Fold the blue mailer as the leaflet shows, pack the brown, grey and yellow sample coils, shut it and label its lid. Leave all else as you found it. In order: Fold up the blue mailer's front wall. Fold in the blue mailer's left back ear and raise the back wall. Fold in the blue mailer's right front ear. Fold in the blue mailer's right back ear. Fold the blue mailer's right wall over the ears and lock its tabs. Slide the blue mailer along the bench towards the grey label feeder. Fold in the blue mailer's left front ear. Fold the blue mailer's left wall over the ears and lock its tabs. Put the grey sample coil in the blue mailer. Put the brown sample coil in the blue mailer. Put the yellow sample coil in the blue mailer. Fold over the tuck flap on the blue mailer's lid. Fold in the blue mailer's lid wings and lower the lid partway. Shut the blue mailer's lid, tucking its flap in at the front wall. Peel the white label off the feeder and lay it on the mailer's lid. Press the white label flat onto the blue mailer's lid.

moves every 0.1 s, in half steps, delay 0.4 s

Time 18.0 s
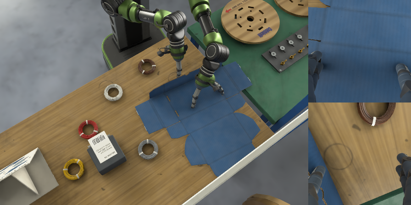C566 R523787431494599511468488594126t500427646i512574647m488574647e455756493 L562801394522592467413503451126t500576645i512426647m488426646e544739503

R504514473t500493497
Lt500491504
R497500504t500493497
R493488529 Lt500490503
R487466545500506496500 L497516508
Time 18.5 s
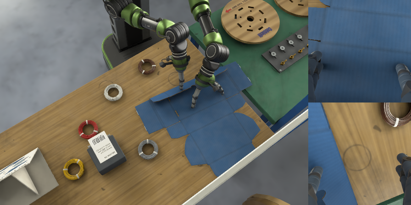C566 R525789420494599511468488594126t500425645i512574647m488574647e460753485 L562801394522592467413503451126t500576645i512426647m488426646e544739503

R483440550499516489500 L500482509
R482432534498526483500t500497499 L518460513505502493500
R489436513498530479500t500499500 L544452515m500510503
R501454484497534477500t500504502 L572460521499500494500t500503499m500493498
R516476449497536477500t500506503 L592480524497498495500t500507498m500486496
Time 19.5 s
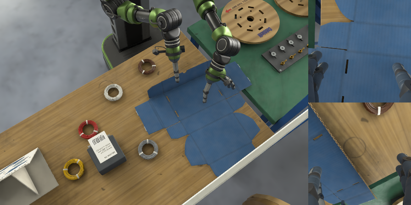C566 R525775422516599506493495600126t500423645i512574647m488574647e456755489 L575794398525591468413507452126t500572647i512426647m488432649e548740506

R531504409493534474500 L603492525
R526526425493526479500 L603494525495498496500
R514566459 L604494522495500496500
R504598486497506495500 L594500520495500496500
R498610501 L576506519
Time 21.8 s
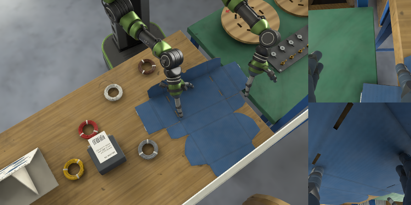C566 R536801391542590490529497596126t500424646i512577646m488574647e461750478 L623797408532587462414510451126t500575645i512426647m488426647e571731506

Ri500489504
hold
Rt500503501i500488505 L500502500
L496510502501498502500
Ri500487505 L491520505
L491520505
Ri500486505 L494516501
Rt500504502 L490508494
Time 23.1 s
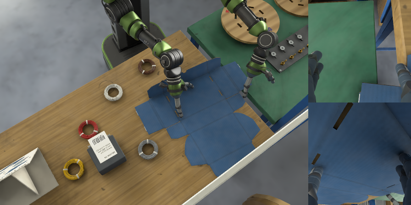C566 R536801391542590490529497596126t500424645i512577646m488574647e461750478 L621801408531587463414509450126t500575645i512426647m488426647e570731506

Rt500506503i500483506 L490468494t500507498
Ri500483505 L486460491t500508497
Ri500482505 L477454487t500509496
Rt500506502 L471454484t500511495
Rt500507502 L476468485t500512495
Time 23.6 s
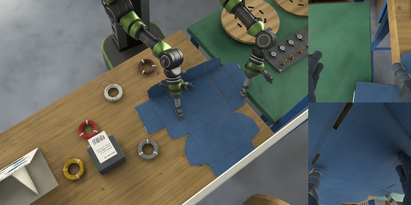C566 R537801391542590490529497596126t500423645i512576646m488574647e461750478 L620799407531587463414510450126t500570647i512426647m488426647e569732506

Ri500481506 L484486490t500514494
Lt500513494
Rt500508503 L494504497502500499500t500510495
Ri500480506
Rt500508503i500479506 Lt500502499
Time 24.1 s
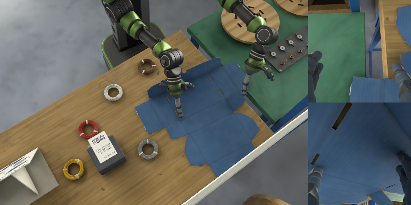C566 R537801392542590490529496596126t500423645i512576646m488574647e461750478 L616790406531587462414509450126t500570647i512426647m488426647e566734507

Ri500478506 Lt500499500
L490500494t500490503i500505500m500505500
Rt500508504i500477507 L473500483500502504500t500489503
L450500470499502507500t500490502i500505500m500505500
Rt500509504i500476507 L431500459499504507500t500493501i500504500m500505500
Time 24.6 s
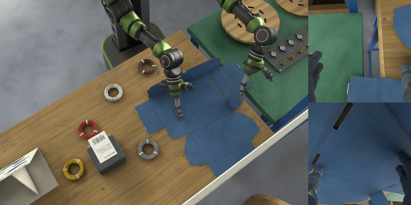C566 R536801391542590490529497596126t500424645i512577645m488574647e461750478 L615789405532587463414510450126t500582642i512426647m488426647e566734506

R497532506501500502500 L417500453499504507500t500495500i500505500m500505500
Ri500476507 L410502450499504507500t500495500i500504500m500504500
Rt500510504i500475507 L410504450498504510500t500496500i500504500m500504500
L417504453498504510500t500496500i500504500m500504500
Ri500474507 L430504462499504507500t500496500i500504500m500504500
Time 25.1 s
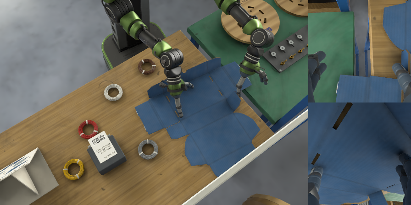C566 R537801391542590490529497596126t500424645i512576646m488574647e461750478 L608789401528588462413507451118t500568646i512433647m488433647e564733504

Rt500511504 L454498472i500504500m500504500
L478496484499502503500t500497500i500504500m500504500
Ri500473508 L505498497t500497500i500504500m500504500
L524504503t500497500i500504500m500504500
Rt500511504i500472508 L531510507t500496500i500504500m500505500
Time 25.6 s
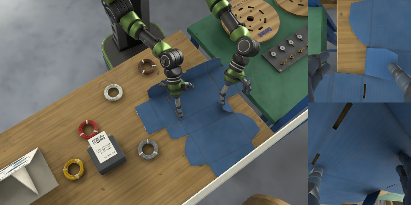C566 R537801391542590490529497596126t500424645i512576646m488574647e461750478 L587790390521589461411501454102t500559646i512440647m488440647e557730498

Rt500512504 L527512504i500504500m500505500
Ri500471507 Lt500496500i500504500m500505500
L504504500t500496500i500504500m500505500
Rt500512504i500470507 Li500504500m500505500
L500502500t500496500i500505500m500505500
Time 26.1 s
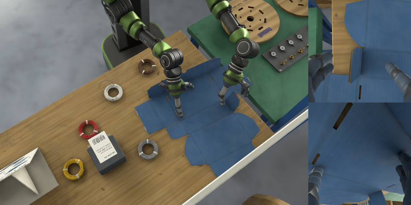C566 R536801391542590490529497596126t500424645i512576646m488574647e461750478 L590790389520590460411500454091t500555646i512446647m488447647e559729497

Rt500513504i500470507 Lt500496500i500505500m500505500
Ri500469507 Lt500489500i500511500m500512500
Lt500481500i500514500m500512501
Rt500514505 Lt500481500i500517499m500516498
Ri500468507 Lt500483500i500516498m500516498
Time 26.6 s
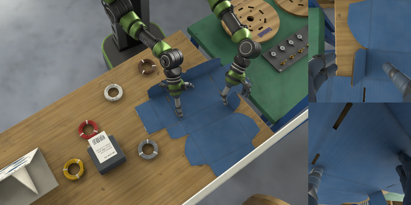C566 R537801391542590490529496596126t500424645i512576646m488574647e461750478 L591791390520590460411500454080t500549646i512452647m488454647e560728497

Lt500484499i500515498m500515497
Lt500484498i500513498m500513498
Rt500515506i500467507 Lt500484497i500512498m500512498
Lt500485497i500512498m500511498
Lt500487497i500511498m500511498
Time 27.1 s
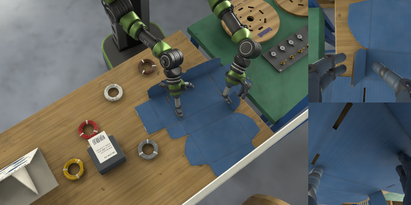C566 R537801391542590491529496596126t500424644i512576646m488574647e461750478 L591791390520589460411500454040t500528646i512470646m488472646e560728497

Rt500516506i500466507 Li500511497m500511497
Lt500489496i500512496m500511497
Lt500484493i500512496m500512496
Lt500482492
Ri500465507 Lt500481489
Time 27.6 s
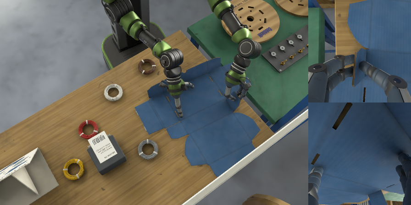C566 R537801391542590490529497596126t500424645i512576646m488574647e461750478 L591791390520589460411500454000t500506643i512487644m488490643e560728497

L500502500t500495498i500497502m500496503
Rt500516506 L490496503t500493497i500505499m500503500
L476490506t500486492i500512495m500511495
Rt500517505i500464506 L463484515502498499500t500484490i500518492m500516492
L456486523502496499500t500483490m500517492
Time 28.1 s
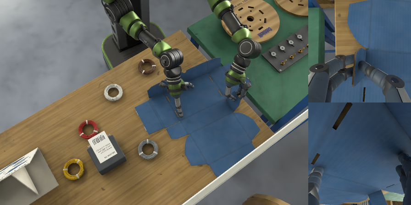C566 R537801391542590490529497596126t500424645i512575646m488574647e461750478 L591791390520589460411500454000t500505644i512487645m488491644e560728497

L457492534501494502500i500515495
Ri500464507 L463498542501492502500i500513496
Rt500514504 L466506547503490501500i500512496
L467514549503488501500
Rt500513504 L470524545504488503500m500518491
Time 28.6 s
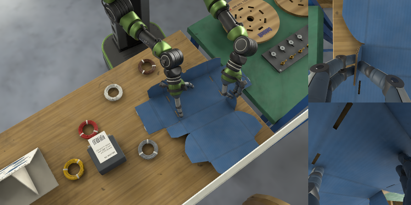C566 R537801391542590490529497596126t500426646i512574646m488574647e461750478 L585788392521589460412500453000t500504643i512489644m488489646e554736503

L472532542504488503500
Ri500466507 L475538534504486503500
L475542526504484503500
Rt500513505i500467507 L481538519504482503500t500484491m500519490
Rt500512505 L483536511504482503500
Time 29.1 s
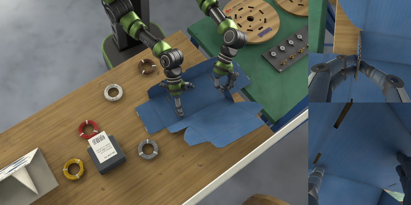C566 R537801391542590490529497596126t500426646i512573646m488574647e461750478 L579788401524589462416500446000t500504643i512490644m488489646e549744511

Ri500468507 L491534505501486502500
Rt500512504 L496538500
Ri500469507 L502542499
R496536505i500470506 L504546498t500485492m500520489
Rt500511504i500471506 L506544495
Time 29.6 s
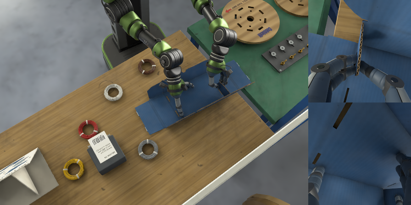C566 R537801392543590491529496596126t500426646i512572647m488574647e461750478 L574794406529589466423500436000t500503643i512489644m488489646e544749518

L506542495504500503500t500484491i500513495m500515494
Rt500510503i500472505 L507542496
Ri500474505
Rt500509503i500475505 L505528497502498499500
Rt500509503 L504516495498496496500
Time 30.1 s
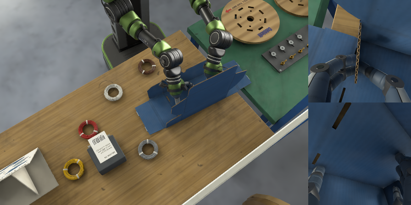C566 R537801392543590491529496596126t500427646i512571648m488574647e461750477 L573799407530589466425499434000t500502642i512488644m488489645e544749518

Rt500508503i500476505 L498510492493484490500
Ri500477505 L492508484485470485500
L485506476483458480500
Rt500507502i500478505 L482508471481452476500
Rt500506502 L483508468483450477500
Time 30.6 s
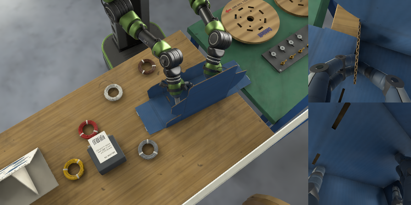C566 R537801392543590491529496596126t500427646i512571648m488574647e461750478 L573799406531589466426500433000t500502642i512488645m488488645e543749519

Rt500505502i500479505 L485510467485454481500
L488516473491466487500i500516493m500517493
Rt500504502 L494524480494478492500
Ri500480504 L496530488
Rt500503501i500481504 L499534494
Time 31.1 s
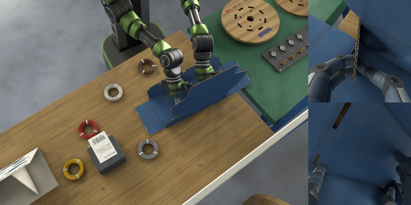C566 R537801392543590490529496596126t500428646i512571648m488574647e461750478 L570799402556578471453501412000t500501642i512487646m488488646e535750517

Ri500482504 L500534496
Ri500483504
Rt500504501i500484504
Ri500485504 L501534497502500504500
Rt500503501i500486504
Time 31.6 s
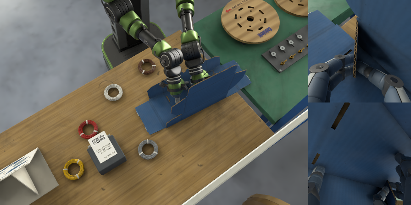C566 R537801392543590491529496596126t500426646i512570648m488574647e461750478 L569799400564573476465500406000t500500641i512486646m488487645e534747514

Ri500487504
hold
R496534502i500488504 L500532496
R493520504500498504500i500489504 L500518496
R493504508500494504500t500502502 L501500497
R499500516497496504500t500502502i500491503 L507496505
R509502527i500493502 L517496516
R520502539496500502500t500502501i500495502 L527498531497502499500
R529504550t500501500i500499501 L535498540497504499500t500485491i500515493
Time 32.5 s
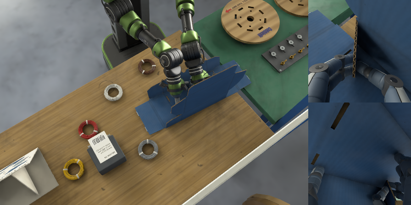C566 R537801392542590492528495596126t500425646i512569649m488574647e461750478 L569799400563574477465500406000t500500641i512485646m488487645e534748514

R532506549496502502500t500498499i500504499 L538500541
R529506541496502502500t500498498i500506498 L534502534500504500500i500513494
R518506526i500506498 L523512522
Rt500499499i500507497 L510524511
R501504506i500506498 L502530504
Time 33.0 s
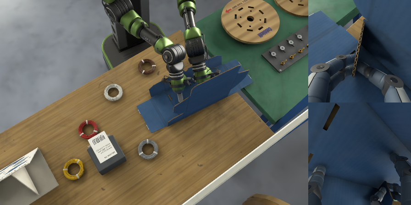C566 R541800399542590492528496596125t500427647i512564650m488574647e461751482 L574799405562574475463500407000t500501642i512488646m488486646e535751521

Ri500505498 L500534504
Ri500505498 Lt500486492i500514494
hold
Ri500506497 L501534506
Ri500507497
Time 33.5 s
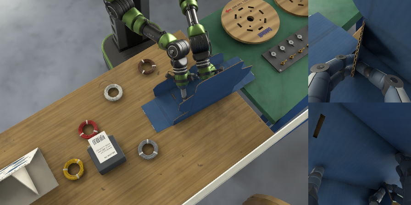C566 R543800403542590491529497596126t500425645i512570648m488574647e462751483 L577799407563573474462500407000t500501641i512488645m488486646e536752523

Ri500507497
Ri500508497
hold
Ri500508496 L501532506
R501508502i500509496 L501518506
R500514504501500502500 L501500506
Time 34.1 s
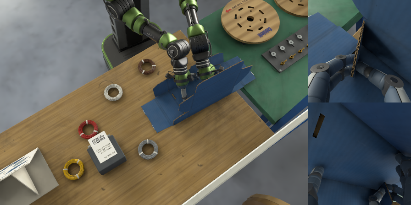C566 R543800403542590490529497596126t500425645i512571647m488574647e462751483 L577799407563573474462500407000t500500641i512488645m488486645e536752523

R503514514501502502500 L505496513499502503500
R507512530501506502500i500507497 L508498520498506501500
R509512543500508500500 L512498527498508501500
R510512545500510500500 L512500527500508500500
R506510533t500501501i500506498 L510510519
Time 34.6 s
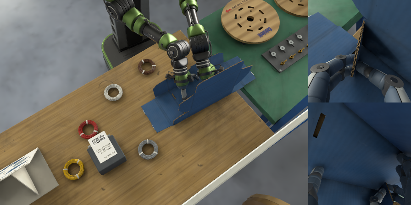C566 R543801402542590491529497596126t500425645i512574646m488574647e462751483 L577799408563574475462501407000t500501641i512488645m488486646e536752523

L506522508
Rt500502501i500505498 L503528501
Ri500505498 L501534502
R498512505
Rt500502501 L504534503
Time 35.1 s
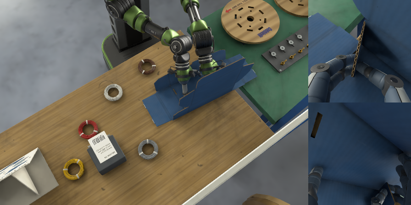C566 R546801408541590488535497594126t500424645i512575646m488574647e462752486 L579799412561574472457501410000t500501642i512488645m488486646e536755529

Rt500503501
hold
hold
R485474497500502504500
R468438485502510504500
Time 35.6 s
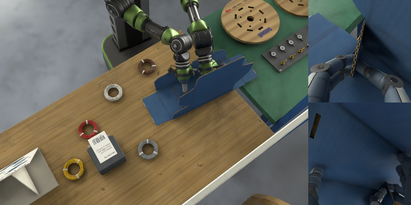C566 R546801409542590488535496593126t500424645i512574647m488574647e462752486 L579799412562573471457501410000t500500641i512488645m488486645e536754528

R441412470501520502500t500501501 L502534504499500503500
R423414461500530500500t500499500i500498501
R408428462501536502500i500496502
R403442474501538502500i500495502
R394462497503540501500
R388484518503540501500
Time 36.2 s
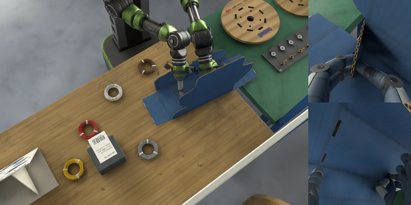C566 R538790406540591485543496590126t500426646i512579645m488574647e461753486 L579799412562573471457500410000t500500641i512488645m488486645e536754529

R384496534503540501500
R383500539501540502500
R382502542501538502500
R385508540501538502500
R409530534501532502500
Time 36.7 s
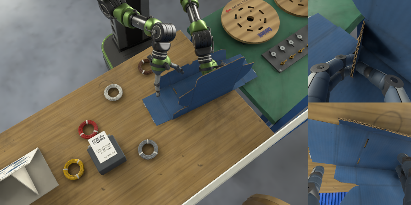C566 R514780404533591475568495573126t500426646i512574647m488574647e453756489 L579799412562573471457500410000t500500641i512488645m488486645e536754529

R441558526501524502500
R475590517
R498604505
R503570476
R498522445502500499500
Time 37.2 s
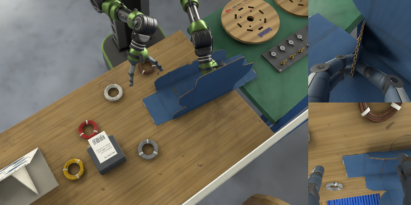C566 R489783413525591466586495551126t500426646i512574647m488574647e440760501 L579799412562573471457500410000t500500641i512488645m488486645e536754529

R503484424504500498500
R517474421508498498500
R542474428510496497500
R563478440510496497500
R580486458510498497500
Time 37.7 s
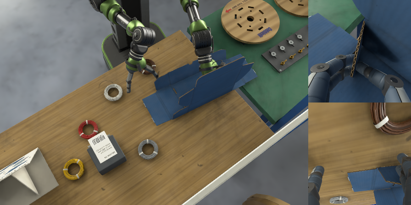C566 R487796409524591466588495548126t500426646i512574647m488574647e437760504 L579799412562573471457500410000t500500641i512488645m488486645e536754529

R588494479512498496500
R584504497512498496500
R575512510514498497500
R564520523516498501500
R555522536518498500500i500502499
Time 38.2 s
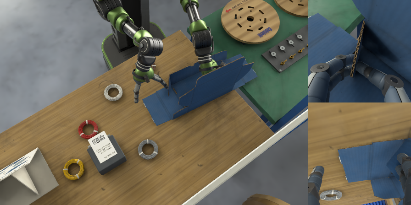C566 R499791396526593474586490550126t500426646i512574647m488573647e448756488 L579799412562573471457500410000t500500641i512488645m488486645e536754529

R544526549518498500500i500503499
R532526556516498501500
R519520540512498501500i500503499
R508504519i500503499
R503462496
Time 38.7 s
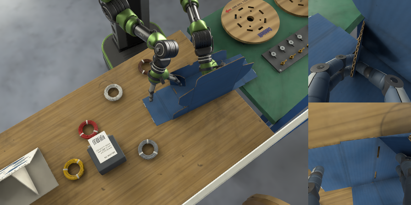C566 R514794401528595485585483549126t500426646i512572647m488574647e457752481 L579799412562573471457500410000t500500641i512488645m488486645e536754529

R500420482i500502499
R496400466498500501500
R491408453i500499500
R481442429494500501500
R473476406491502500500
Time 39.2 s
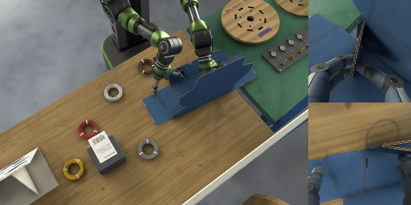C566 R517791406528596491585480549126t500426646i512575646m488574647e459752481 L579799412562573471457500410000t500500641i512488645m488486645e536754529

R466498387489502501500
R466506389489502501500
R475506423
R489504463
hold
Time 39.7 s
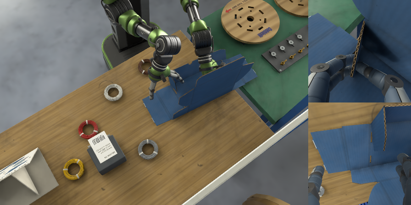C566 R512778389527595487585482549126t500426646i512574646m488574647e462747471 L579799412562573471457500410000t500500641i512488645m488486645e536754529

R504502498498500501500
hold
R501504493
R488504456496500500500
R475506418491502500500
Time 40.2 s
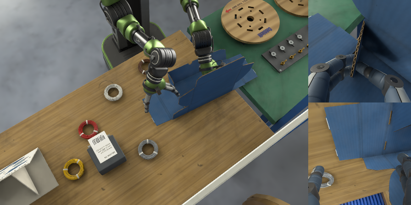C566 R509779380527595483586484549126t500426646i512574646m488574647e462744466 L579799412562573471457500410000t500500641i512488645m488486645e536754529

R472510391489502501500
R482516388489502501500
R509530401
R538546421
R564562462
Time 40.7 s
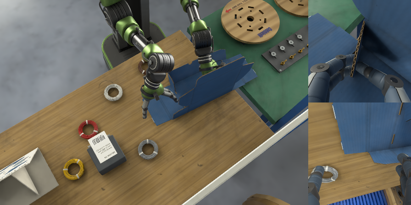C566 R505780368527594479586487549126t500426646i512574646m488574647e462740460 L579799412562573471457500410000t500500641i512488645m488485645e536754529

R570568500
R530554532
R482528548497500499500
R457514563
R461508577498500496500
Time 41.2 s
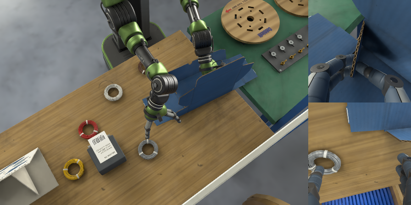C566 R513790354526594477586488549126t500426646i512574646m488574647e469727449 L579799412562573471457500410000t500500641i512488645m488485645e536754529

R483508584500498496500
R503508584500498496500
R528508575500498496500
R546508566500496496500
R555508553500496496500
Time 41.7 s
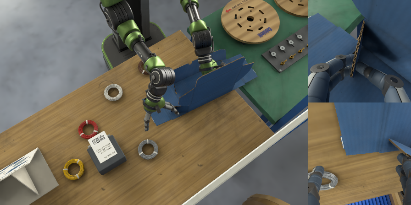C566 R508794366528593475586488549126t500426646i512574646m488574647e464739460 L579799412562573471457501410000t500500641i512488645m488485645e536754529

R559508539500496496500i500509497
R566506526498498496500i500511496m500505498
R573504514496498497500i500513495m500510496
R578504498i500515494m500515495
R571502485496498500500i500504498m500517494
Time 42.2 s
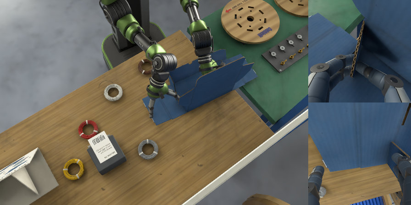C566 R515795381532591474585484551123t500426646i512565649m488566649e461748473 L579799412562573471457501410000t500500641i512487646m488485645e536754529

R548500484497500499500i500498501m500512496
R520492492m500507497 L503532505
R498450501498502505500m500503499 L503522505
R485408506497504511500i500498501m500499500 L503512505
R458406497497506515500m500498501 L503504505
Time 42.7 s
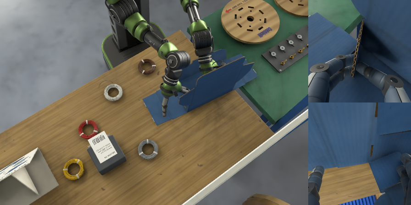C566 R530795382534590472584484552126t500426646i512577645m488578645e468743470 L579800412562573471457500410000t500500641i512487645m488486645e536754529

R426436484498508517500m500495502 L503498505
R395474467498508517500m500495502 L500498504
R377498456497506515500m500495502
R366512451495506516500
R365514449495506516500
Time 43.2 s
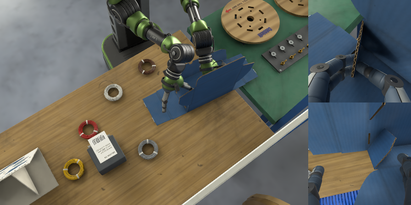C566 R525781381527592470586491550126t500426646i512574647m488579645e469743470 L579799412561574471457500410000t500501641i512487645m488486646e536755529

R367516448496506518500
R375518451497506515500
R397530459496506514500 L501508502
R424544472497504511500 L501518502
R457562487 L501526502
